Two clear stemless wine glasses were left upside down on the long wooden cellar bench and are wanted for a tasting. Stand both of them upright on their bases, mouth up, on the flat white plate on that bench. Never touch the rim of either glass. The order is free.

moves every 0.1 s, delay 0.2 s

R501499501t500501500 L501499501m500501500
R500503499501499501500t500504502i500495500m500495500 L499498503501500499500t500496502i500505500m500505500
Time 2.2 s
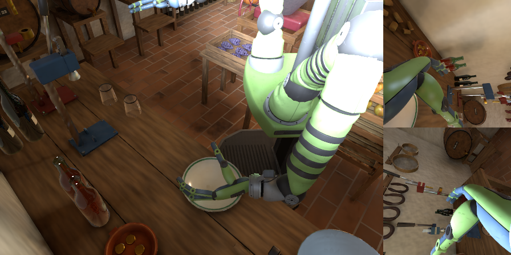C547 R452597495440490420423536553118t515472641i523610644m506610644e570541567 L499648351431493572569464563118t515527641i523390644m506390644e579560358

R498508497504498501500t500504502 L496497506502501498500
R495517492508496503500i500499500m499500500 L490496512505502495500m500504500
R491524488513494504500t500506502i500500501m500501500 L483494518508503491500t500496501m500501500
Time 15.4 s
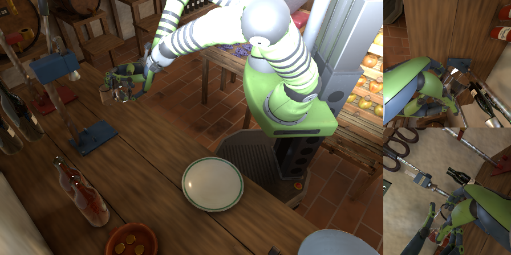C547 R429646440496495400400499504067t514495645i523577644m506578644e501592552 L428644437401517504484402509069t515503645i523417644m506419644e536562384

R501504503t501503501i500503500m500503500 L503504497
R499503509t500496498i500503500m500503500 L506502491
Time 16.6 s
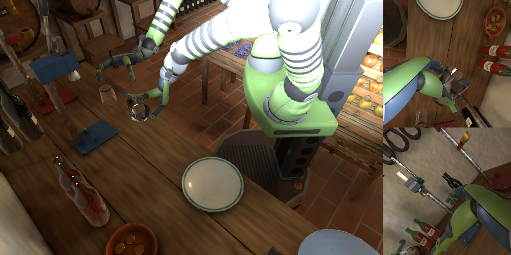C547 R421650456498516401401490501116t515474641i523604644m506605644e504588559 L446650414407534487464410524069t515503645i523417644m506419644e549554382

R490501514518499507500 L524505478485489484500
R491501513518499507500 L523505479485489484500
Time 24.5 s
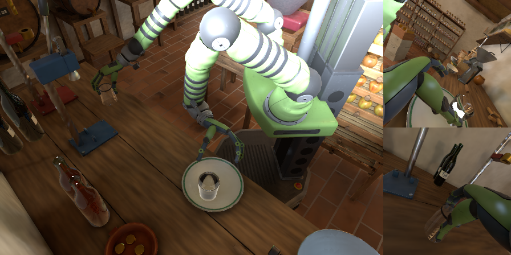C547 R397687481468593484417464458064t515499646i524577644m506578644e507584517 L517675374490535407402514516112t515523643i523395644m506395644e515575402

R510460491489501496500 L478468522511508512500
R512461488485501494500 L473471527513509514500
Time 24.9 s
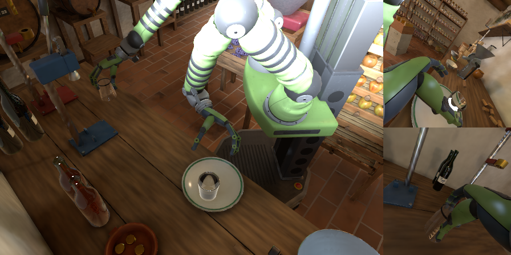C547 R399677479470593477415463461064t515499646i524577644m506578644e510579522 L511666379480542412403502523112t515523643i523395644m506395644e523566401

R514478486479501492500 L473485526515511515500
R515481486479501491500t502514502 L475488524515510515500
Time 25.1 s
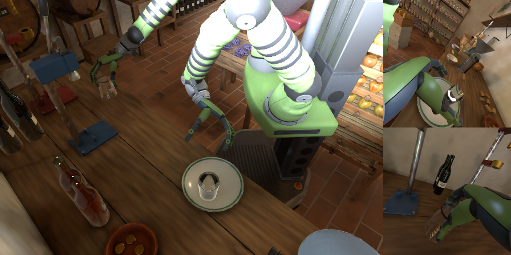C547 R401672476474591468414463466064t515499646i524577644m506578644e510576528 L506663384471547417404492528112t515523643i523395644m506395644e529560401

R514484485478501491500 L476490523514510516500
R514486486478501491500e496504520 L476491522514510516500
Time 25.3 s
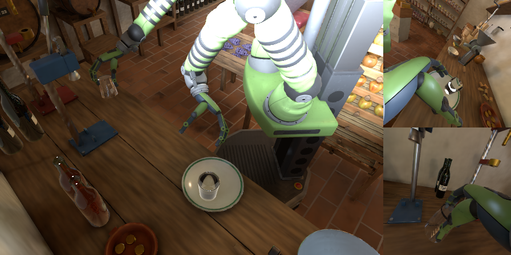C547 R403668473478588458412463471064t515499646i524577644m506578644e510576534 L500661388462551423407481532112t515523643i523395644m506395644e535556400

R514488486479501492500e496505515 L477492522515511516500
R514490485479501492500e496505512 L477492522515511515500
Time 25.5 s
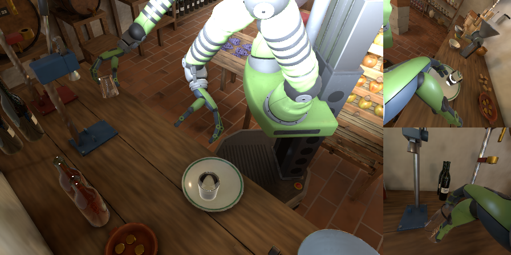C547 R406666470482583447410465476064t515499646i524577644m506578644e510576539 L496659392454553429411470535112t515523643i523395644m506395644e539553400

R514491485479501492500 L478493521515511515500
R514491485479501492500 L477494521515510515500
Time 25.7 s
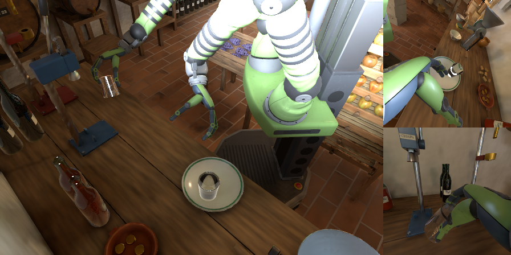C547 R408663467485577438408466480064t516499646i524577644m506578644e510576542 L491658396445555437417459538112t515523643i523395644m506395644e543551399

R514492486479501492500 L477494520515510515500
R514492485479501492500 L477495521515510515500
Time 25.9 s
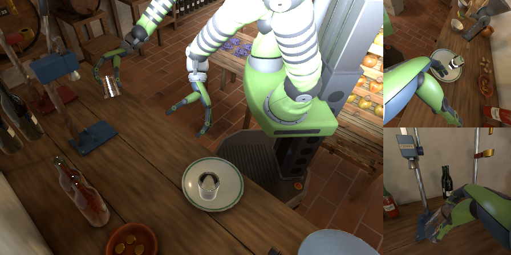C547 R410662464488570429406469485064t516499646i524577644m506578644e509577544 L487657400437554445423449539112t515523643i523395644m506395644e547549398

R514493485479501491500t501513502i498488498 L477495521515511516500
R515493484479501491500 L476495521515511516500
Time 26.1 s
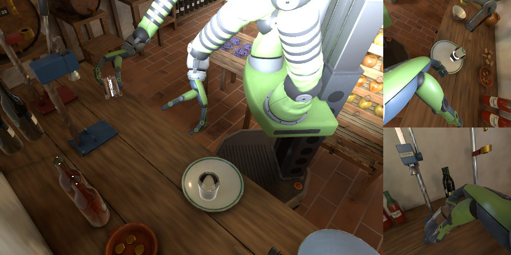C547 R413660461491561422405471489064t516499646i524577644m506578644e508578546 L483656404429553453430440538112t515523643i523395644m506395644e551548397

R515493484479502492500 L476495521515511516500
R516493482479501492500 L476495522515511515500
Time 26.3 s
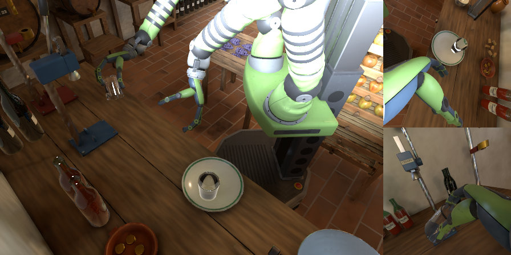C547 R415659458493552415403475493064t515498646i523577644m506578644e507580547 L478656408422550462438431536112t515523643i523395644m506395644e554547396

R516493482479501492500 L475495523515511515500
R516492481479501492500 L473495524515511515500
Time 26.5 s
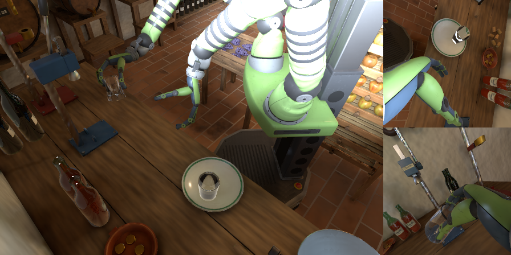C547 R417657455494542409402479497065t515498645i523577644m506578644e506581548 L473655412416545471446423534112t515523643i523395644m506395644e556546395

R517491480479501492500e493513498 L470494526515510515500
R518490479479501491500 L468494528515510515500
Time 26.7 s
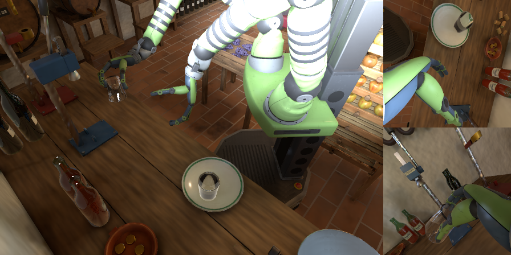C547 R420655452495531405401483499065t515498645i523577644m506578644e505583549 L469654416411540480455416530112t515523643i523395644m506395644e558545394

R519488478480501492500 L467493529514510515500
R519487478481501492500 L467492529513510514500
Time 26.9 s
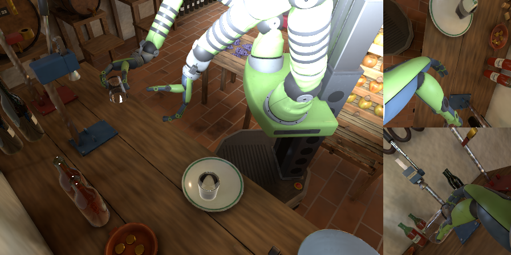C547 R422653449496520402401488502065t515498645i523577644m506578644e504586549 L463653421407534488464410525112t515523643i523395644m506395644e558546393

R517487480484501494500 L471492526510508511500
R514489484488501496500 L478493520507506507500
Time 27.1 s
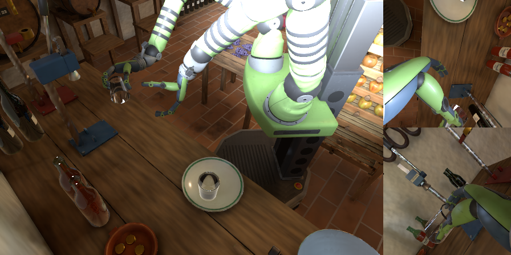C547 R425651445496509400400493503065t515498645i523577644m506578644e503587549 L458651426404526495473406519112t515523643i523395644m506395644e557546393

R509491490 L486494513504503505500
R506495495497500499500t500513502m500494499 L493497507
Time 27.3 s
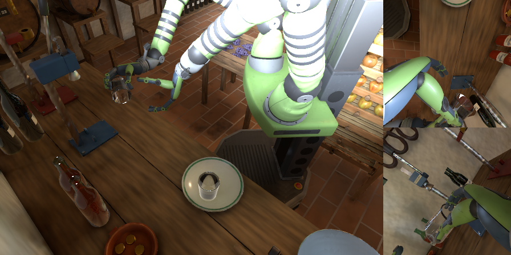C547 R428649441495500400400497505065t515498645i523577644m506578644e502589548 L453650430402521501480403514112t515523643i523395644m506395644e554547393

hold
L500499501
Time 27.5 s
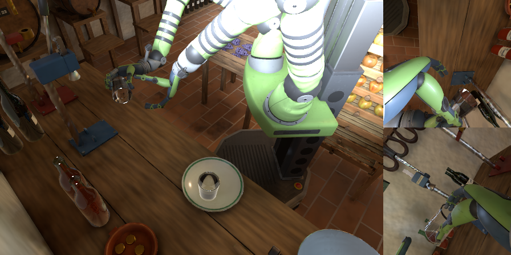C547 R429647440495496400400498505065t515498645i523577644m506578644e502589547 L450649433402518503482402512112t515523643i523395644m506395644e553548393

R501499500
hold
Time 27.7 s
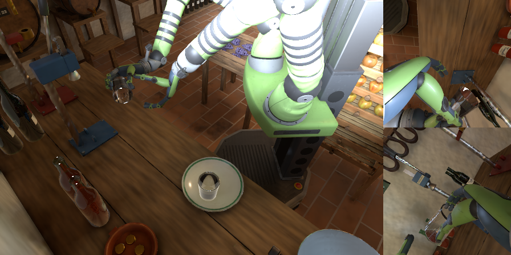C547 R430647439495496400400499505065t514498645i523577644m506578644e502589547 L450649433402518503483402512112t515523643i523395644m506395644e552548393

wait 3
R501498500
hold
hold
L497498502t500494500i500505500m500505500
L491498503501500500500
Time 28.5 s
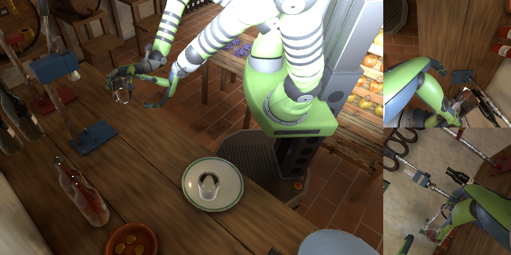C547 R429647439495496400400499505065t514498645i523577644m506578644e502589547 L450649433402517503483402512112t515523643i523395644m506395644e552548393

R501499500t502513502i499489498 L481497505t500495500i500505500m500505500
L472496507502500500500t499496502i500505500m500505500
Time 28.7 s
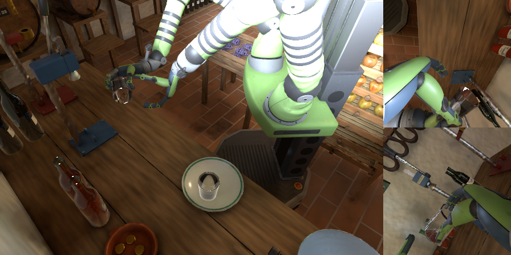C547 R429647439495496400400499505065t514498645i523577644m506578644e502589547 L449649433402517503483402512107t516520643i523398644m506397644e552548393

L465496509t499495501i500505500m500505500
L462495509502500501500t500496500i500505500m500505500
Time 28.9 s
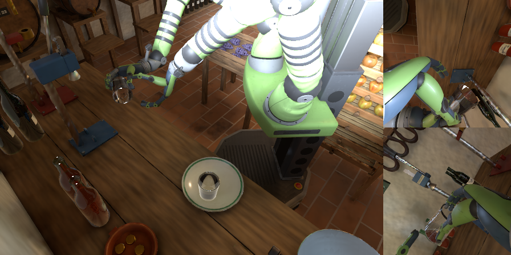C547 R429647439495496400400499505065t515498645i523577644m506578644e502589547 L446648434402517503483402511101t516517643i523400644m506400644e551549394

L464495507502500501500t500500501i500505500m500505500
L468494505t500501500i500505500m500505500
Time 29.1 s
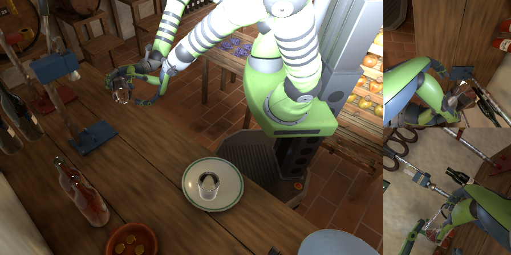C547 R429647439495496400400499505065t515498645i523578644m506578644e502589547 L440648435402518504483402510094t515513644i523404644m506404644e547550394

L476495503t500499499i500505500m500505500
L484496502t500493498i500505500m500505500
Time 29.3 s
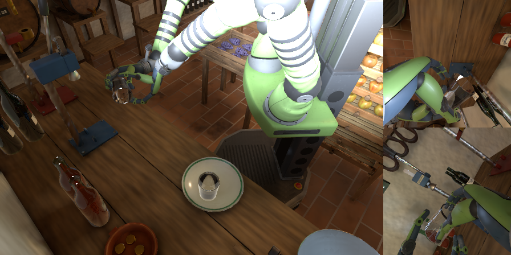C547 R429647439495496400400499505065t515498645i523578644m506578644e502589547 L433647436402517504483402509092t515514644i523407644m506407644e543552395

L492497501i500505500m500505500
Lt500495500i500505500m500505500
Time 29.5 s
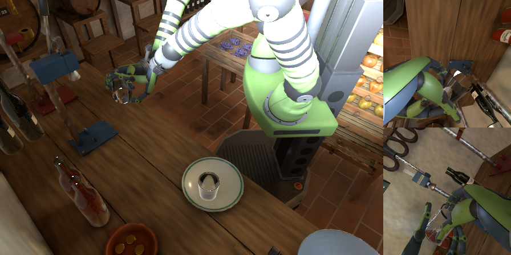C547 R429647439495496400400499505065t515498645i523578644m506578644e502589547 L429646437402517504484402509089t515515644i523410644m506410644e541553396

Lt500495501i500505500m500505500
Lt500495501i500505500m500505500
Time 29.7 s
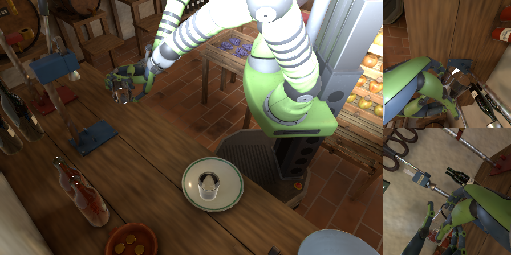C547 R429647439495496400400499505065t515498645i523578644m506578644e502589547 L428646437401517504484402509081t515510643i523413644m506413644e540554396

Lt500495501i500505500m500505500
Lt501500500i501500500m500505500
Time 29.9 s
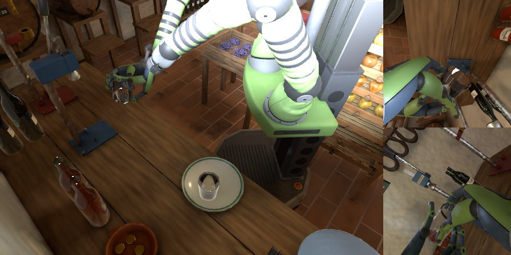C547 R429647439495496400400499505065t515498645i523578644m506578644e502589547 L428646437401517504484402509076t515507643i523416644m506416644e540554396

Lt500501500m500501500
Lt500493502i500505500m500501500
Lt500485504i499510499m500503499
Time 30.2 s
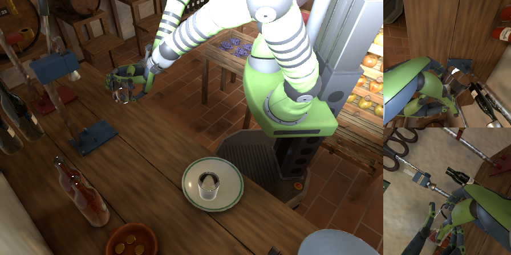C547 R429647439495496400400499505065t515498645i523578644m506578644e502589547 L428646437401517504484402509073t515506644i523417644m506419644e540554396

Lt500480504i498513498m500506498
Lt500483503
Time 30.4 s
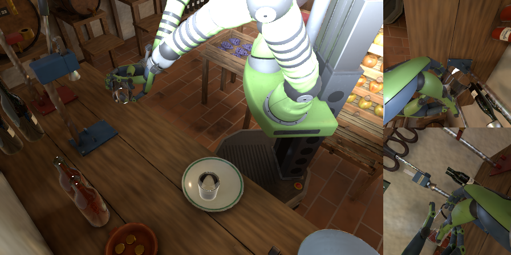C547 R429647439495496400400499505065t515498645i523578644m506578644e502589547 L428646437401517504484402509071t515505644i524417644m506419644e540554396

Li499514497m500507498
hold
Li499514498
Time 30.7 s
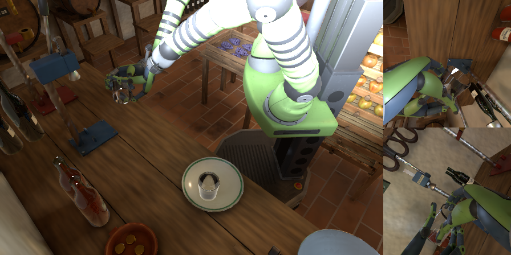C547 R429647439495496400400499505065t514498645i523577644m506578644e502589547 L428646437402517504484402509067t515500646i523417644m506419644e540554396

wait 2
R501500500t501506501i499494499m500497499 L501501500
R501502500t501500500i500500501m500499500 L501502500
R501503500t500499500i500501500m500501500 L501504500
R501504501t500499500i500501500m500502500 L502504500
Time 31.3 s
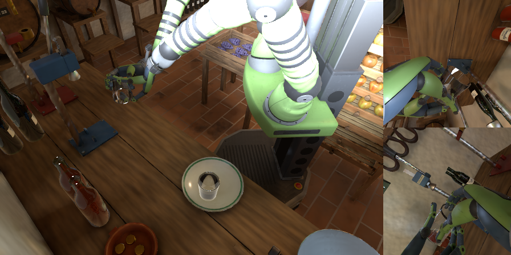C547 R429647439495496400400499505065t514498645i523578644m506579644e502589547 L428646437402517504484402509067t515501646i523417644m506419644e540554396

R500502505t500499500i500502499m500502500 L505503495
R498500510t500498500i500503500m500503500 L510502488
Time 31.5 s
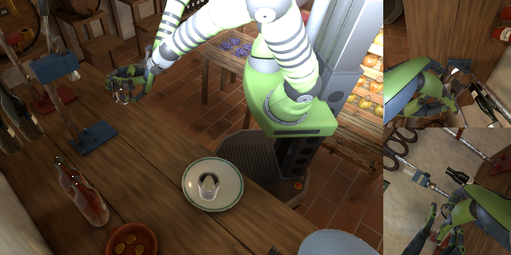C547 R429647439495496400400499505067t515497645i523579645m506579645e502590547 L428646437402517504484402509067t515500646i523417644m506419644e539554396

R495496520t500491499i500512499m500511499 L522502476499499499500
R492494529t501487498i500516499m500515499 L534503468497497496500
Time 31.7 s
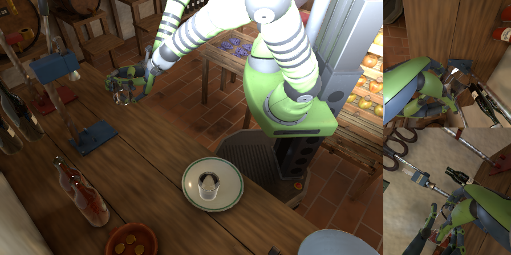C547 R429648439495496400400499505070t514495644i523579644m506581645e501590547 L428648437402517504484402509067t515500646i523417644m506419644e539555396

R489493537t501478495i500519499m500518499 L542504465493495492500
R488492540t500483497i500515500m500515500 L544505468489492488500t501487502m500507499
